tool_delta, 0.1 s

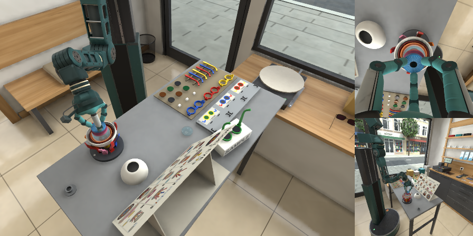R -292 599 492, 0 100 1, -56 0 83, 36, tips 0 -25 151, 23 13 152, -23 13 152. Base. Camera 759, 1 75 66, 100 -1 0

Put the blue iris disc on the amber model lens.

R500500506500500500485t500507497i490494496m510494496 B500500500
